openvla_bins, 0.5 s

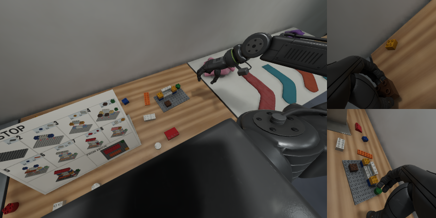R 198 -134 507, 0 51 86, -91 -35 21, 44, tips 13 11 104, 20 68 105, 5 68 105, -8 34 55, -18 33 50. L -680 173 477, 0 51 86, 50 75 -44, 26, tips 13 -19 104, 20 -58 105, 5 -58 105, -8 -33 51, -18 -33 46. Base. Camera 562, 0 -50 -86

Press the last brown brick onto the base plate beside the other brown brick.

128 128 128 128 128 128 139 128 128 128 128 128 128 128 128 128 128 128 128 128 128 128 152 135 43 128 127 128 37 128 128 128 128 128 128 128 128 128 128 128 127 128 128 127 128 128 128
